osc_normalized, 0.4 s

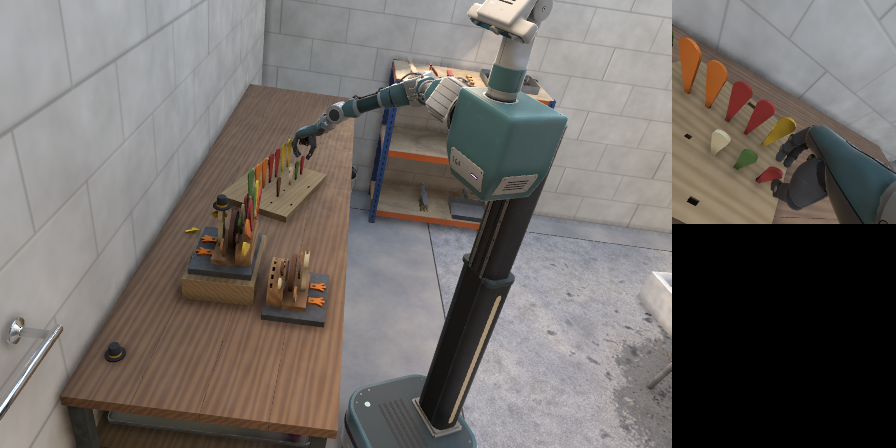R 222 -759 107, 3 -3 -100, 74 -68 4, 24, tips 15 28 124, 24 66 125, 6 66 125, -10 40 66, -21 39 60. Base. Camera 859 897 960, -37 -75 -54, -92 36 13

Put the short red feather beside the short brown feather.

[0.005, -0.001, -0.076, 0.000, 0.000, 0.000, 0.79, 0.004, 0.059, -0.017, -0.005, -0.034, -0.005, 0.000, -0.035, -0.014, 0.000, -0.001, -0.017, -0.001, 0.003, -0.017, 0.000, 0.000, 0.000]
